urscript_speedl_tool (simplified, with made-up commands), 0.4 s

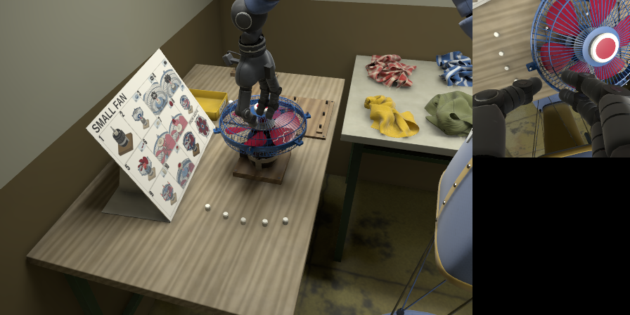R 34 539 847, 7 99 7, 63 -10 77, 26, tips 0 -25 177, 15 23 178, -15 23 178. Base. Camera 782, -3 62 78, 100 4 0

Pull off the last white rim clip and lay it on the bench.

speedl(in_tool([0.231, 0.126, 0.001, 0.00, 0.03, -0.24]), a=5)
rq_move(212)
set_thumb([0.000, 0.000, 0.000])
set_index([0.000, 0.000, 0.000])
set_middle([0.000, 0.000, 0.000])
set_base([0.000, 0.000, 0.000])
